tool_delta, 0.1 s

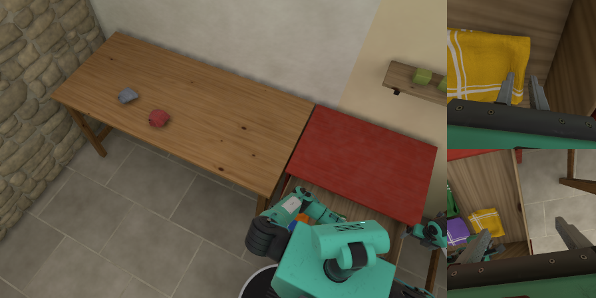R 799 1471 398, 0 100 -1, 89 0 -46, 108. L 575 1707 341, -10 97 -20, -45 -23 -86, 24. Base. Camera 2385, -3 85 52, 100 4 0

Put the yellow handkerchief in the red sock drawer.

R500500500 L500506493496500500500 B500500500
